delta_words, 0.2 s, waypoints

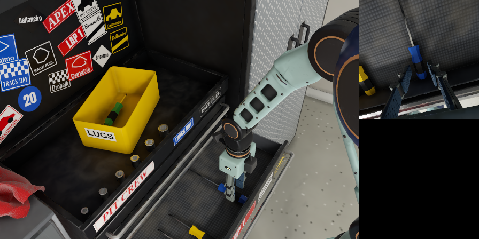R 103 863 572, 0 100 0, 61 0 79, 44. Camera 909, -5 70 71, 100 8 0

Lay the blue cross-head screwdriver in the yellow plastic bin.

R down 16 near 1 tipaway 0
